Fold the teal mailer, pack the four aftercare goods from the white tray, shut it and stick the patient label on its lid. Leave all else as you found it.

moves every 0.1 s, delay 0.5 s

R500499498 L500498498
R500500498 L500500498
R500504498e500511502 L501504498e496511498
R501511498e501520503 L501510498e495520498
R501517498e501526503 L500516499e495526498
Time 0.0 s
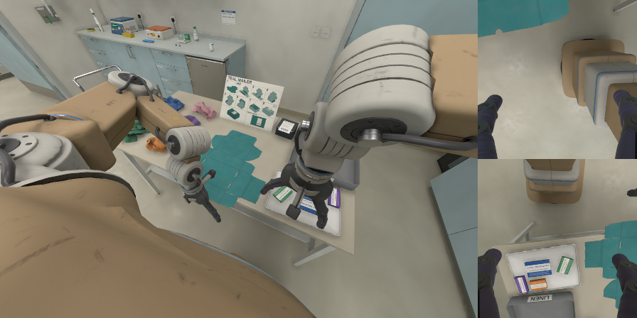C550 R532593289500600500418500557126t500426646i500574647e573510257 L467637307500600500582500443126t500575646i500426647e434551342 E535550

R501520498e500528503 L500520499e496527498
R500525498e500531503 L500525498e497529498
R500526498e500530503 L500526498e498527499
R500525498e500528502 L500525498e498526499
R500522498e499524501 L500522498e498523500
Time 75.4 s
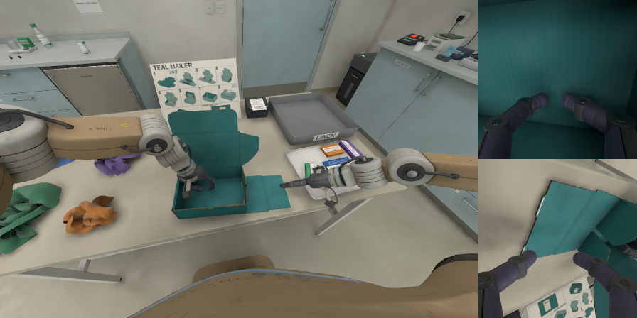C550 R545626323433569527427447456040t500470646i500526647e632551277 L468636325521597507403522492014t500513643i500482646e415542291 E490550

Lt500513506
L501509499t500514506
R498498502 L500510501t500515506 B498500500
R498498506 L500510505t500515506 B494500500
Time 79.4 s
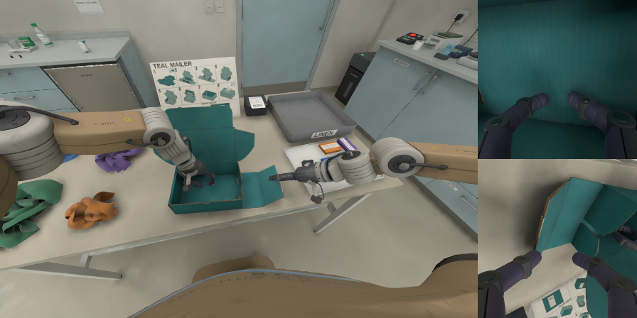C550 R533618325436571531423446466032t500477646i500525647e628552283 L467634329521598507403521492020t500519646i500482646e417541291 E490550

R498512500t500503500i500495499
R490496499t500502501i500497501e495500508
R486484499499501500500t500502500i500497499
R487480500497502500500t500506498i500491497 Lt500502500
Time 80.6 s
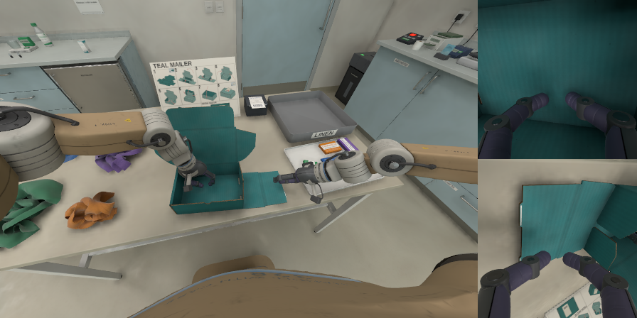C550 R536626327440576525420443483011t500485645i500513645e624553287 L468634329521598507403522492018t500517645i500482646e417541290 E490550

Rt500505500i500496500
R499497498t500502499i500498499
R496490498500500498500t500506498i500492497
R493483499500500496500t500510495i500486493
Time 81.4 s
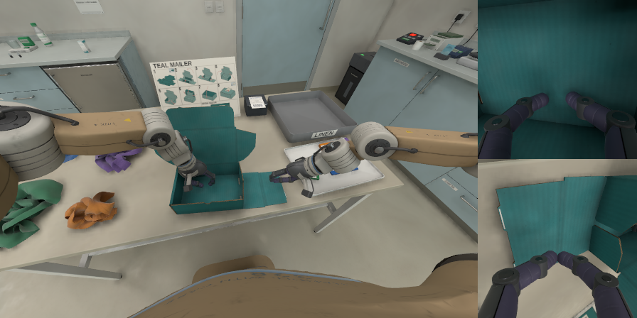C550 R534625327447582522415447493000t500492646i500507646e619551293 L468634329521597507403522492019t500518646i500482646e417541290 E490550

R466474496501500486500
R462477495501500486500e429460527 Le501503500
R460482495501500487500e425454517 Lt500505502
R461488496501500488500e429459507
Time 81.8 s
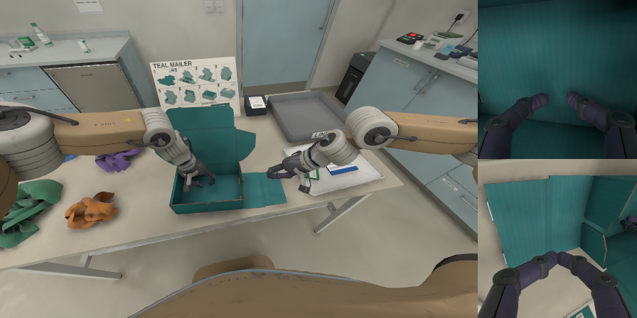C550 R528616327454586522411454493000t500494646i500506646e610545302 L468634329521598507403522492019t500518646i500482646e417541290 E490550

R464493496501500490500e436469499
R470495496501500491500e445476494
R482497496
hold
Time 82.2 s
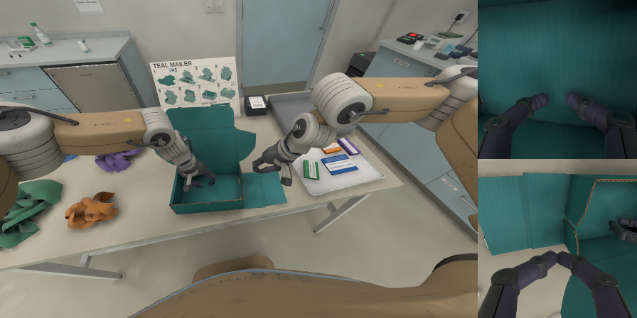C550 R517607326468592523405469492000t500493645i500506646e590534312 L468634329521597507403522492019t500518646i500482646e417541290 E490550

R500499499t500502499
Ri500497498
R502499499
R511499499502498505500 Lt500505501
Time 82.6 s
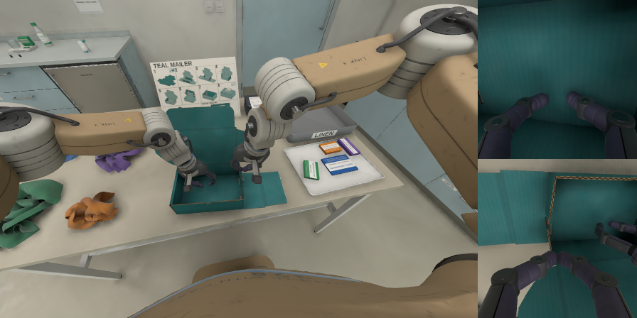C550 R502604325484596525401486492000t500493645i500506646e561518312 L468634329521597507403522492019t500518646i500482646e418541290 E490550

R522501499504496510500i500497499
R532502500505494514500t500500499i500500499
R537502500505492517500t500495500i500505500
R540503499506492518500t500491501i500510501
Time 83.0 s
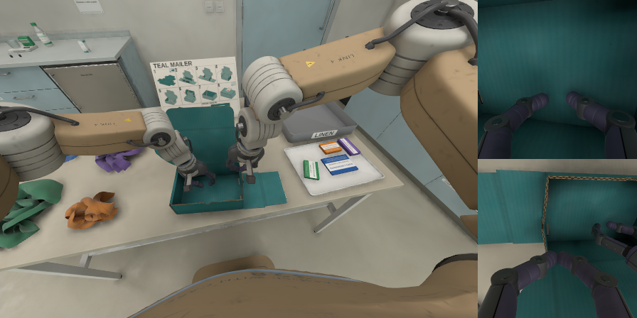C550 R501604325484596525401486492000t500492645i500506646e561518312 L468634329521597507403522492019t500518646i500482646e417541290 E490550

R539504499506492517500t500492501
R536505500505493516500t500493501i500508501
R534508501505494514500t500494500i500507500
R531512501504496511500
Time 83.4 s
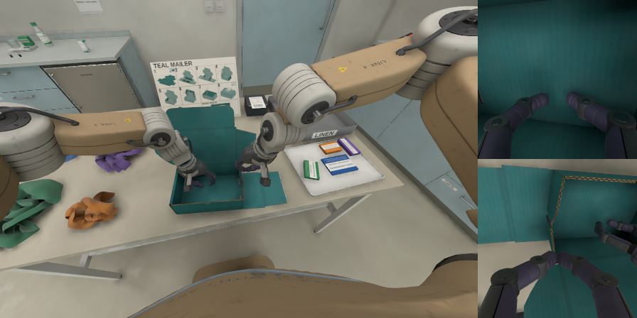C550 R510605325469591528405472484000t500492645i500507646e587525312 L468634329521597507403522492020t500519646i500482646e418541290 E490550

R528515501503497508500t500496500i500505500
R525519501502498505500 Lt500503501
R522522500502498502500t500496500i500505500 Lt500502502
R521525500501499501500
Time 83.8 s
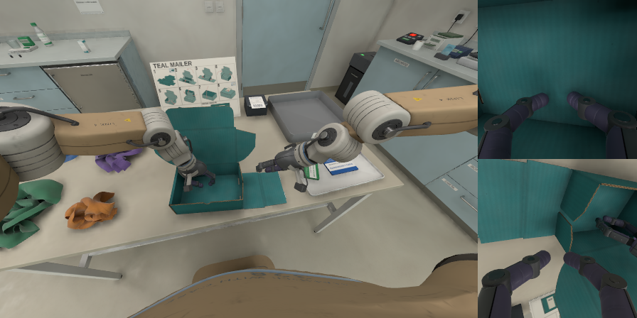C550 R523606325447579530415454473016t500483646i500516647e613536300 L468634329521598507403522492020t500519646i500482646e417541290 E490550

R519527499e504507492
R511526499t500499500i500501500e499506500
R504523499 Lt500503501
R500513499
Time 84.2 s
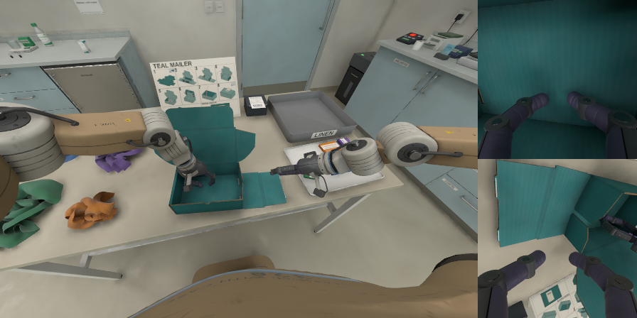C550 R536614326436571531423445467028t500477646i500522647e629545282 L468634329521597507403522492020t500519646i500482646e417541290 E490550

R499504499
hold
hold
hold
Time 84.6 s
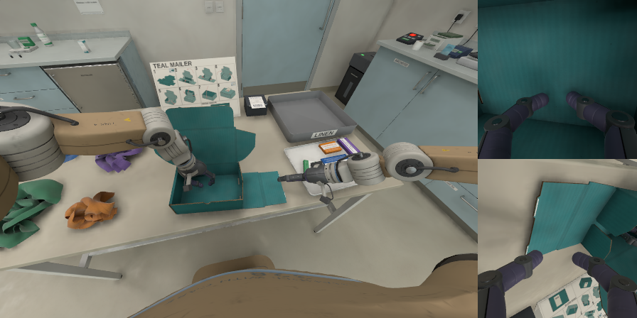C550 R543625326436570531424445466034t500475646i500525647e630548281 L468634329521598507403521492019t500518647i500482646e417541291 E490550

hold
hold
R499498499
Lt500504500
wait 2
Lt500503501
R499501498
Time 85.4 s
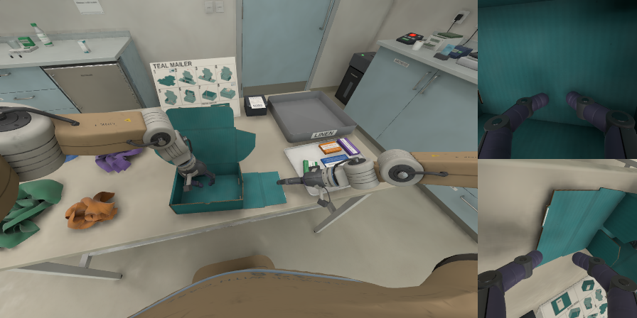C550 R543628326436570531424445466034t500474646i500525647e629549281 L468635329521598507403522492019t500519646i500482646e417541290 E490550

R498506498
R498511498
R498513498 Lt500503502
R498509498
R499504499
R497500499
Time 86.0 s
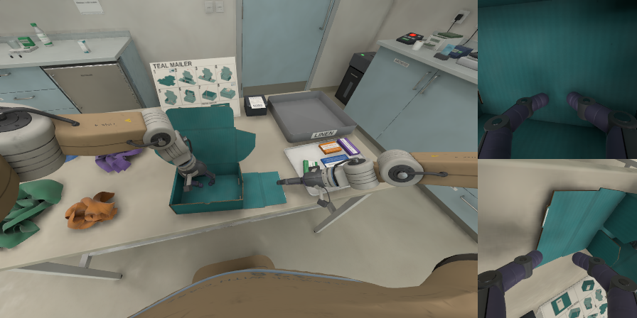C550 R543629326436570531424445466034t500474646i500525647e629549282 L468635329521597507403522492020t500519645i500482646e417541290 E490550

R492499498 Lt500503501
R489498497t500498500
R488497497
R490498497 Lt500502501
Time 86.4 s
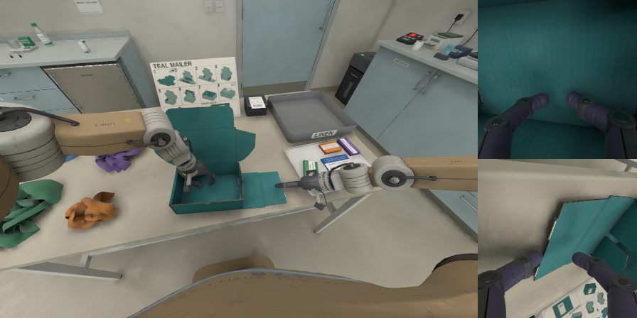C550 R542633326436570531424445466033t500475646i500525647e628551283 L468634329521598507403522492019t500518646i500482646e417541290 E490550

hold
R495497498t500502501 Lt500500501
R495494498t500503501 Lt500499500
R495490499
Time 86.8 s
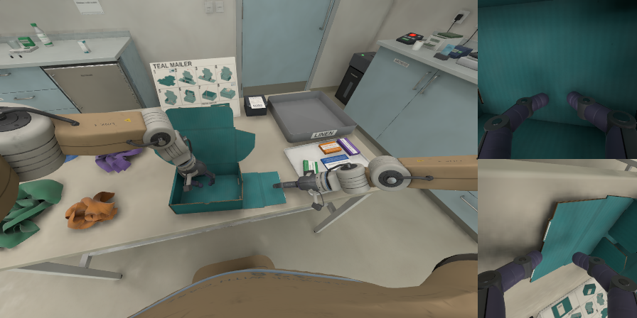C550 R539633326436570531423445466036t500473646i500525647e627552284 L467634329521598507403521492021t500520646i500482646e417541291 E490550

R495488499t500506500 Lt500498500
R494485499t500506499
R492483499t500507499
R490481499t500507498
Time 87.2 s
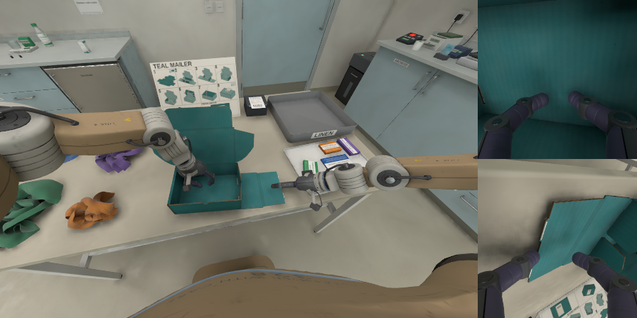C550 R538632325437571531423446466038t500471647i500525647e626552285 L467634329520598507403521492022t500521647i500482646e417541291 E490550

R488480498
R485479498
R483479498
R492486498
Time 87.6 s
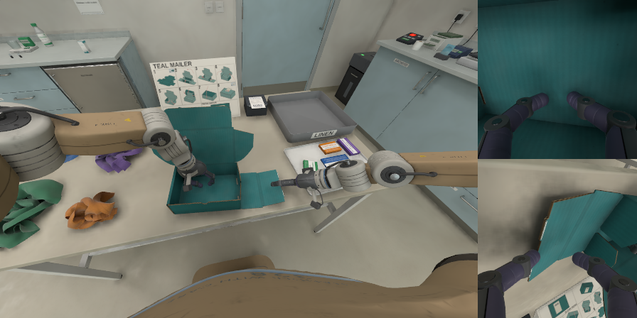C550 R537627325436570531423445466035t500473647i500525647e627550285 L467634329521598507403521492020t500519646i500482646e417541291 E490550

R509495500t500502500
R521509501t500501500i500499500
R523523502
R519531503t500502500i500496499e501507497
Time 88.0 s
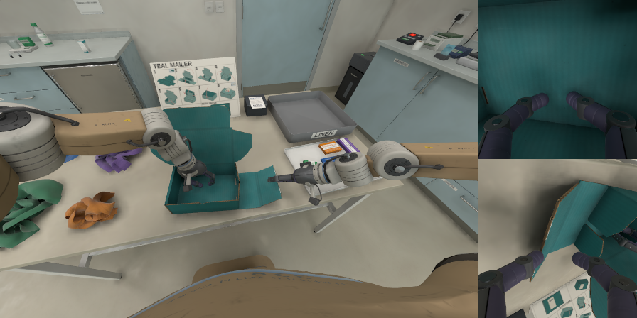C550 R532620325436570531423445466033t500476646i500525647e626548287 L467634329521598507403521492019t500519646i500482646e417541291 E490550

R513531502t500505499i500491498e497509502
R503520501t500501500i500498499
R493504499t500505499i500492498 Lt500502501
R488489499t500499501i500501501
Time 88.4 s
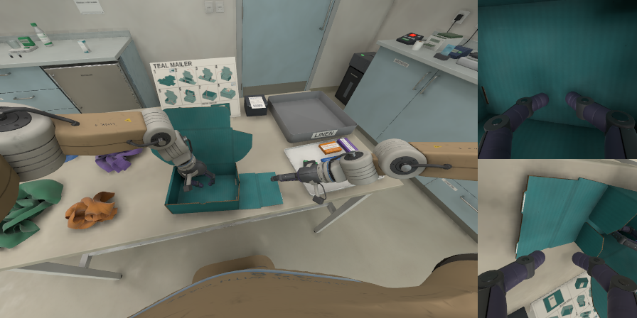C550 R537621325436570531424445466031t500477646i500525647e628547284 L468635329521598507403521492019t500518646i500482646e417541291 E490550

R487480499499501499500t500503499i500495499 Lt500503501
R488482500494504499500t500502501i500499502
R488490501487509498500t500503501i500498501
R487495502483511497500t500503501i500498501 Lt500504501
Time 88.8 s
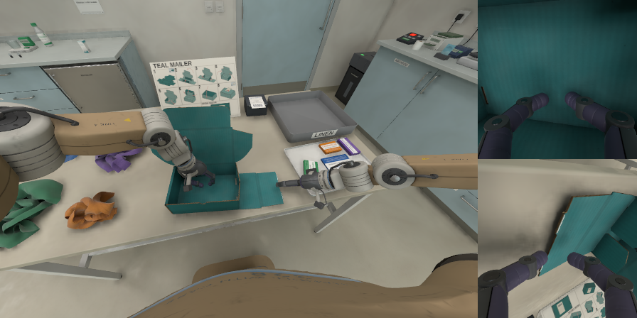C550 R540632326436570531424445466022t500481645i500519645e627551284 L468634329521598507403521492018t500517646i500482646e417541290 E490550

R489497502484510496500t500501500
R491497501490507496500t500505498i500493498
R492496499495503495500t500504500i500495500
R494496499499501496500t500504501
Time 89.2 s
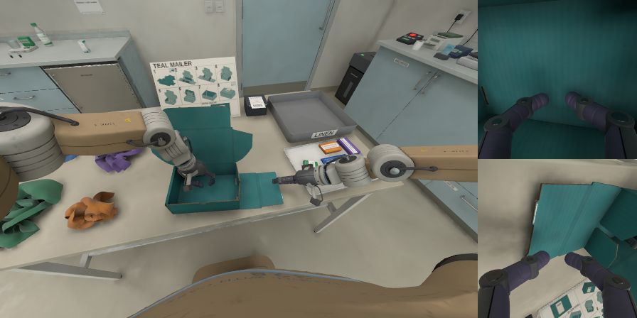C550 R536626327437572529422444472016t500483645i500516646e626549286 L468634329521598507403522492018t500517646i500482646e417541290 E490550

Rt500503501i500497501
R499498499500500499500t500505500i500496500
Rt500506500i500495500 Lt500504501
R497494499500500499500t500504500i500495500
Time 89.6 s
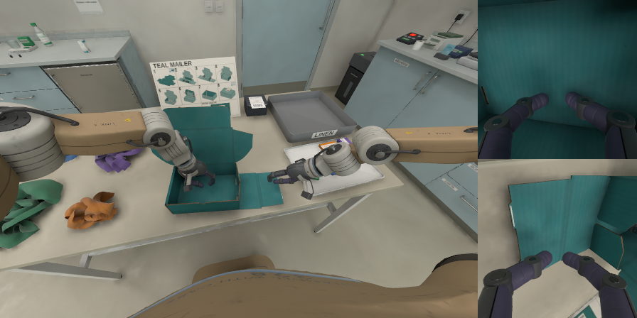C550 R532626327444580522417444493008t500487645i500512646e620547294 L468634329521598507403522492018t500518646i500482646e417541290 E490550

R494486498500500498500t500503498i500495498 Lt500504502
R490479498500500496500t500505498i500493497
R486475498501500493500 Lt500505502
R480474497501500491500e468475524
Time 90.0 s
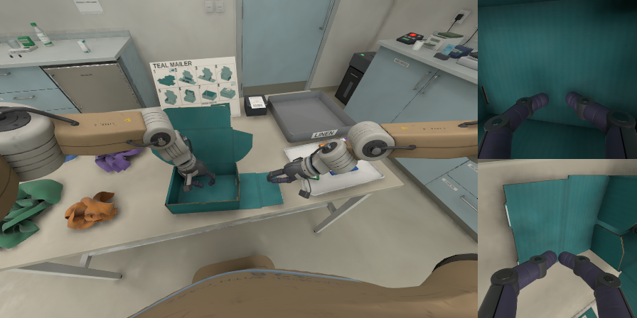C550 R532625327447582522415447494000t500492646i500508646e617546296 L468634329521597507403522492019t500518646i500482646e417541290 E490550

R474472497501500489500e454468528
R469473496501500487500e443464527
R464475496501500486500
R461480495501500486500t500504498
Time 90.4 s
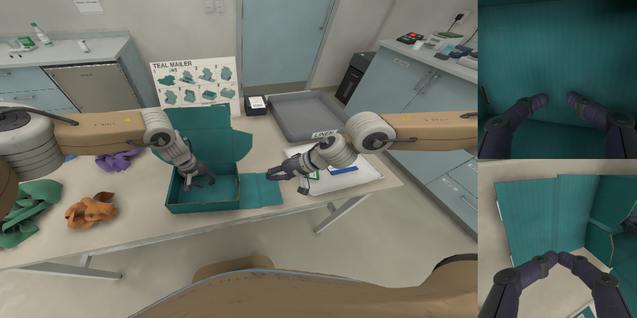C550 R529619327450584522413450494000t500494646i500507647e615543298 L468634329521597507403522492019t500518646i500482646e417541290 E490550

R460485496501500488500t500503498i500495498
R461490496501500489500
R465494496501500490500
R475496496501500493500
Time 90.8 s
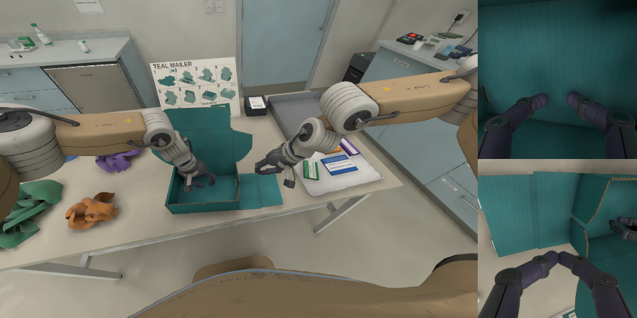C550 R519609326464590523407465493000t500494646i500507647e598530309 L468634329521597507403522492019t500518646i500482646e417541290 E490550

R488497497
hold
Rt500503498
Ri500496498
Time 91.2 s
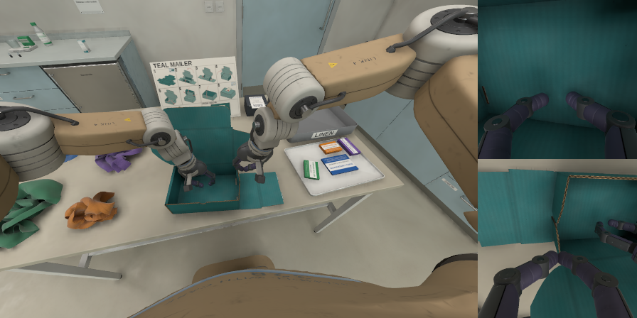C550 R503604325480595524402482493000t500494646i500507647e570520313 L468634329521597507403522492019t500518646i500482646e418541290 E490550

Lt500505501
hold
R501500498t500503499
hold
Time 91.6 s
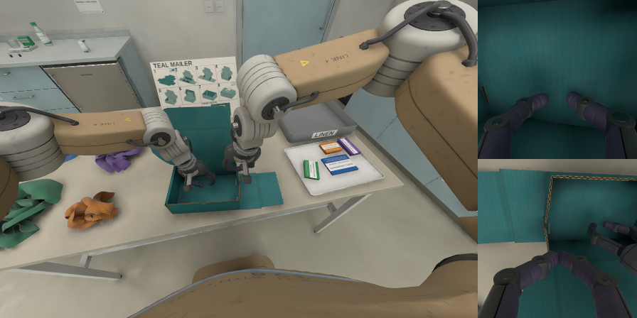C550 R499603325485596525401486492000t500494646i500507647e559519312 L468634329521597507403522492019t500518646i500482646e417541290 E490550

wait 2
R511500499502498505500
R522501500504496510500t500502498 Lt500504502
R532502500505494514500t500500499i500499499
R536503499505493516500t500494500i500505500e579521495
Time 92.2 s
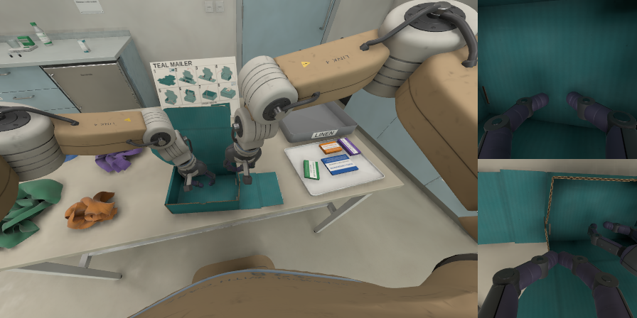C550 R499604324484596525401486492000t500493646i500507646e559519312 L468634329521597507403522492020t500519646i500482646e417541290 E490550

R537503498506492517500t500490501i500510501e586527484
R535503498506493517500i500509501e585533472
R534505499505494516500t500493500i500509500
R533508500505495514500t500495500i500506500
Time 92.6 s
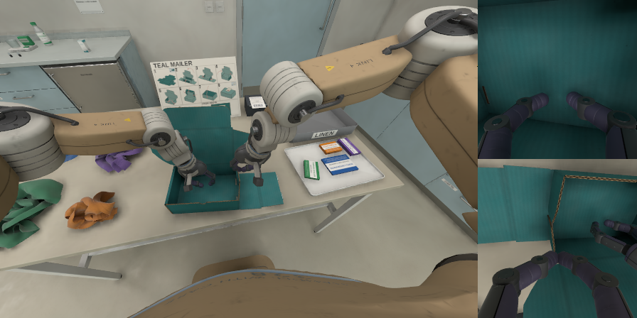C550 R506604325472592528404475486000t500493645i500507646e575522313 L468634329521597507403522492020t500519646i500482646e418541290 E490550

R531512501505495511500t500495500i500505500 Lt500503501
R528516500504496508500t500495500i500505500
R525519500502498505500
R522522500501499503500t500496500i500505500
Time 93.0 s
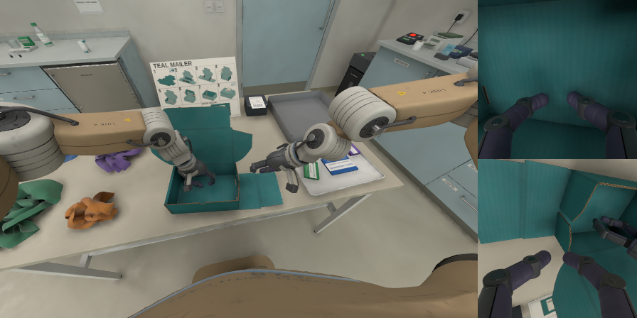C550 R520606324448580531415454475017t500483646i500516647e609535303 L468634329521598507403521492020t500519646i500482646e417541290 E490550

R520525500i500503500
R519527499
R511526499
R504523499e496508503
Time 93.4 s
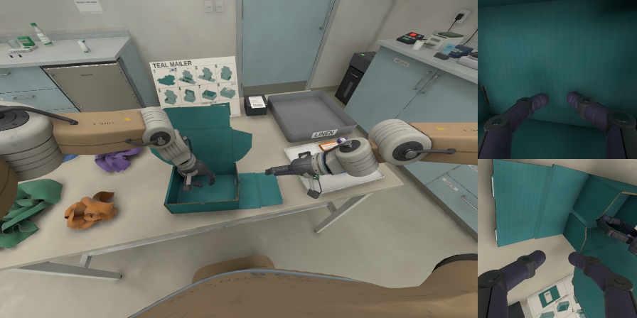C550 R532612325437571532422446468028t500477646i500522647e626544287 L468634329521598507403521492020t500519646i500482646e417541290 E490550

R500514499e495505505 Lt500502501
Re498500503
hold
hold
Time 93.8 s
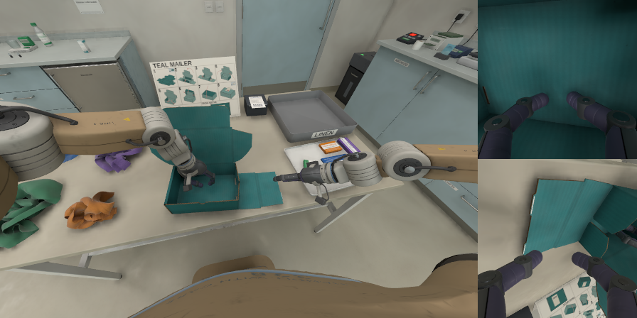C550 R539623325436570532423445467034t500474646i500525647e629548282 L468634329521598507403521492020t500519646i500482646e417541291 E490550

hold
hold
R498498499
hold
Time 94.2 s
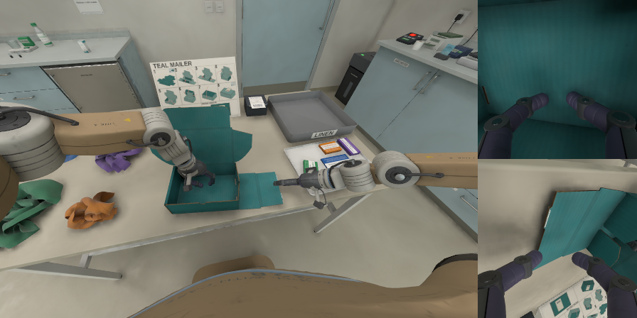C550 R540628325436570532423445467034t500474646i500525647e628550283 L468634329521598507403521492019t500518646i500482646e417541290 E490550

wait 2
R498504499
R498510499
R498512499
R497511499
R498507498
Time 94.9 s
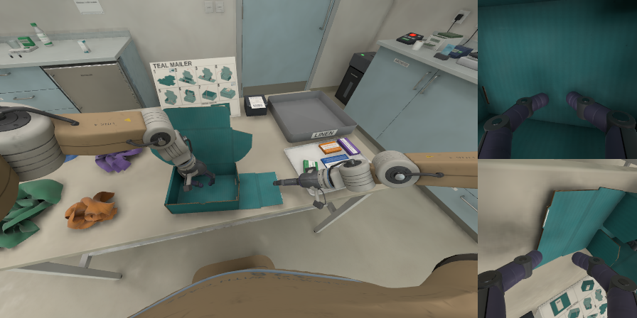C550 R539628325436570532423445467034t500474646i500525647e628550283 L468634329521598507403521492019t500518646i500482646e417541290 E490550

hold
R495499497
R491499497
R488498497
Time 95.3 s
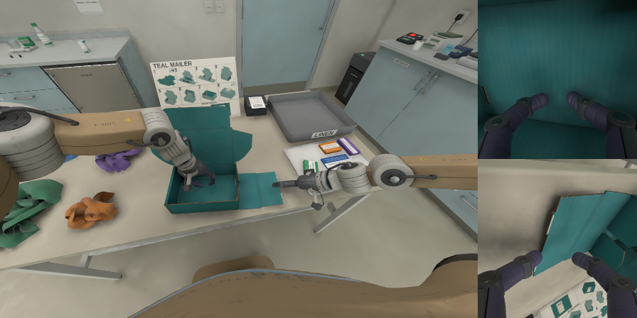C550 R539632325436570532423445467034t500474646i500525647e627552284 L468634329521598507403521492019t500518646i500482646e417541290 E490550

R488498497
hold
R494499498
R495496499
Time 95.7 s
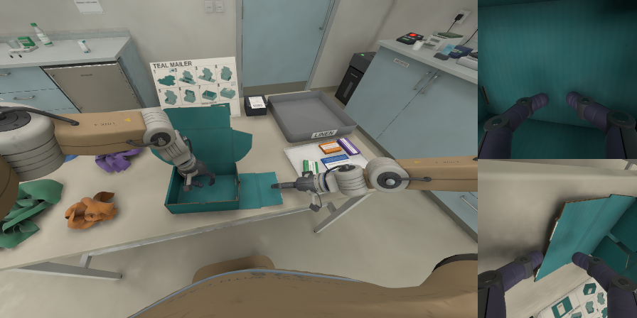C550 R538633325436570532423445467033t500475646i500525647e626553285 L468634329521598507403521492019t500518646i500482646e417541291 E490550

R495492499t500502500 Lt500499500
R495488499t500503500
R495486499t500505500
R494484499
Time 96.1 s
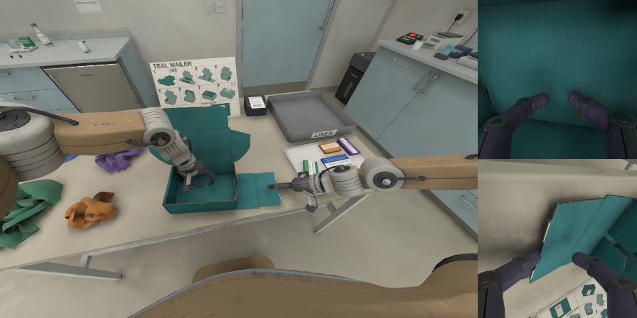C550 R535633325437571532422446468036t500473646i500525647e625554286 L467634329521598507403521492021t500520646i500482646e417541291 E490550

R492482499t500505499
R489480499t500505499 Lt500499500
R486479498t500505499
R484479498
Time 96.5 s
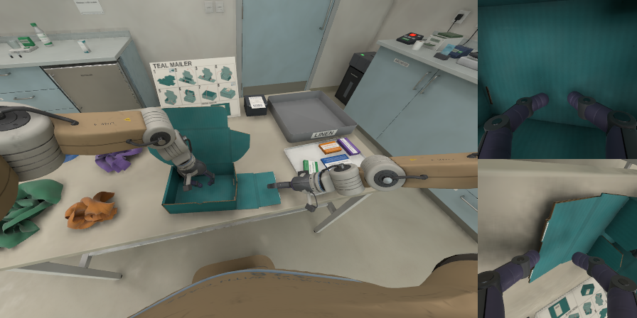C550 R534630324437571532423445468037t500471647i500525647e625552286 L467634329520598507403521492021t500520646i500482646e417541290 E490550

R486482499
R500490500t500503499
R516501501t500504499i500499500
R523516502t500503499 Lt500500501
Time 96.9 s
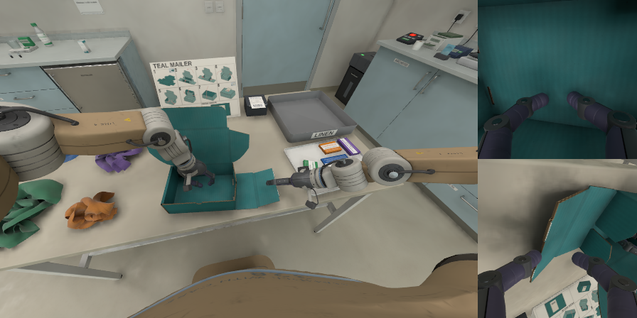C550 R531623324437570532423445468034t500474646i500525647e625550288 L467634329521598507403521492020t500519646i500482646e417541290 E490550

R522528502t500501500
R516533502t500502499i500493498e500510497 Lt500501501
R509528502t500501501i500496500
R498512500t500502500i500495499
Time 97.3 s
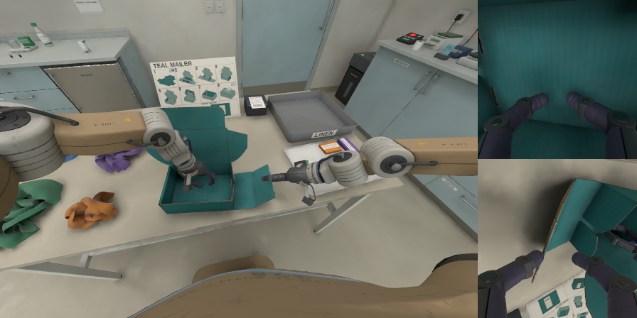C550 R529618324437570532423445468032t500476646i500525647e624548289 L468634329521598507403521492019t500518646i500482646e417541290 E490550

R490496498t500502501i500497501 Lt500502501
R486483499t500502499i500497499 Lt500503501
R487480500498502499500t500506498i500491497
R488485501490506498500t500501500i500498500 Lt500504501
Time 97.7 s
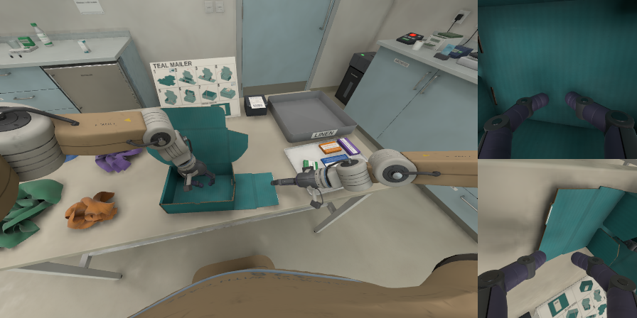C550 R538630325436570532423445467025t500480645i500521646e627552284 L468634329521598507403521492018t500517646i500482646e417541290 E490550

R487492502483510498500t500503500i500494499
R488496503483511497500t500501502i500499502
R490497502487509496500t500502501 Lt500504501
R492496500493505495500t500503501i500498502
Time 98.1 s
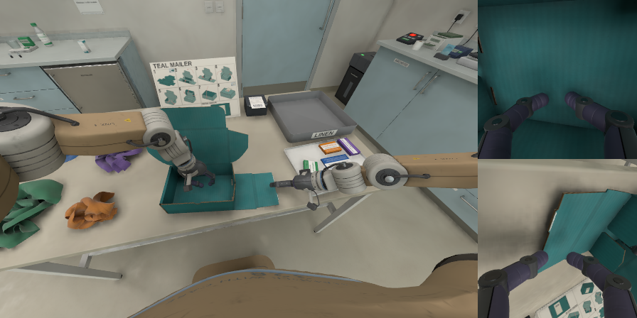C550 R534628325436570532423445468018t500482645i500517646e625551287 L468634329521598507403522492018t500517646i500482646e417541290 E490550

R493496499497502495500t500505500i500496500
R495497498t500505500i500495500
Rt500505500i500494500 Lt500504501
Rt500505500i500495500 Lt500505501
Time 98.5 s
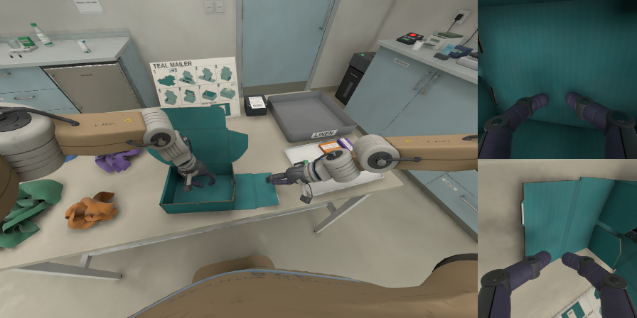C550 R530626326441577525419443487010t500485645i500512645e620549293 L468635329521598507403522492018t500517646i500482646e417541290 E490550

R499497499t500501499i500498499
R496490499500500498500t500506497i500491496
R493482498500500497500
R487477498501500495500t500505498i500493497e481479516 Lt500504502
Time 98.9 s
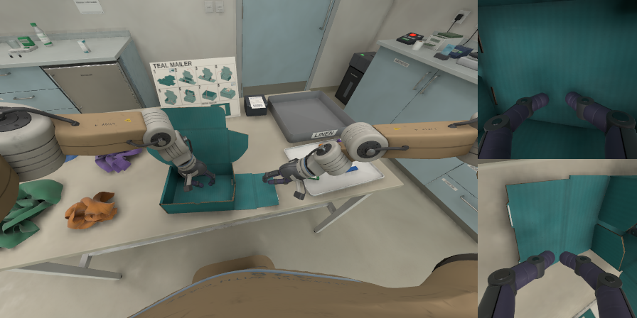C550 R528625326447582523415447495002t500490646i500509647e615547298 L468635329521597507403522492018t500518646i500482646e417541290 E490550

R483475497501500492500t500504499i500495498e470476521
R477473498501500489500e457471526
R472472498500500488500e446467525
R467474497501500487500t500503499i500495498
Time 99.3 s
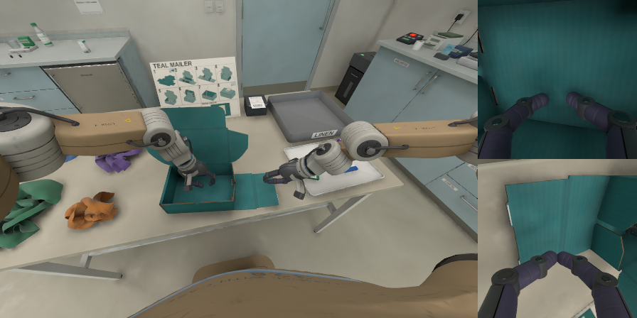C550 R527623326448583523415448495000t500493645i500506646e613545300 L468634329521597507403522492019t500519645i500482646e417541290 E490550

R463477496501500486500
R459482496501500487500
R460488496501500488500
R463492496501500489500i500496498
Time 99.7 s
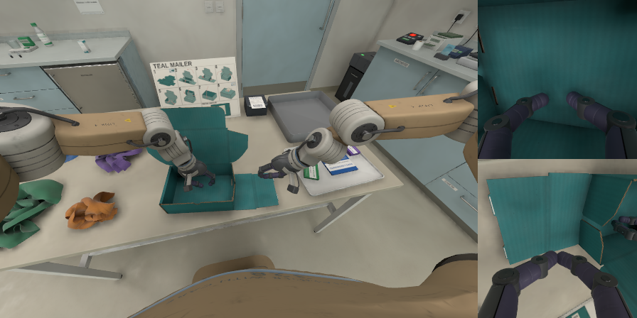C550 R520614326458588524409458494000t500493646i500506646e597534309 L468635329521597507403522492020t500519646i500482646e417542290 E490550

R469495496501500491500e449486492
R482497497t500502498e470490493
hold
R501499499500500500500
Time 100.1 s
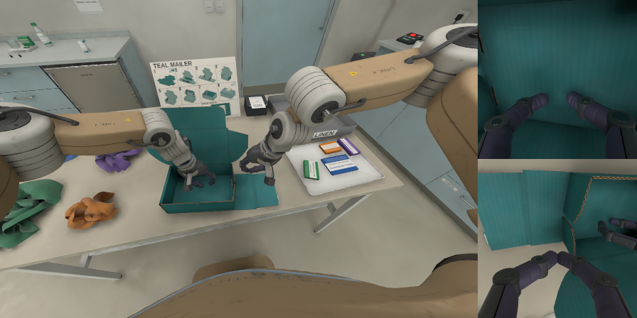C550 R505605325475594524403476494000t500493646i500506647e569522313 L468634329521597507403522492019t500518646i500482646e418541290 E490550

R501499499
hold
hold
hold
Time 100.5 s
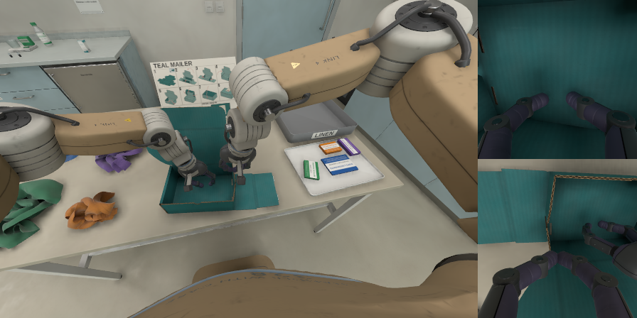C550 R495604324485596525401486494000t500493646i500506646e555518311 L468634329521597507403522492019t500518646i500482646e418541290 E490550

R501499499
R502499498
hold
hold
R500499499
